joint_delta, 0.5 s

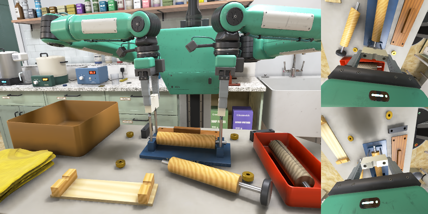R joints 109 37 -98 113 -77 85 -9, 514 -113 172, 4 4 -100, -99 10 -4, 75. L joints 98 33 -86 107 -82 94 159, 537 92 172, 3 -3 -100, -99 10 -3, 75. Torso joints 607. Base. Camera 1138 32 334, -94 -18 -29, -17 98 -5

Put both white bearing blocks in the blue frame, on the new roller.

R490502494504487492502489 L490502494506489491502488 B500500500
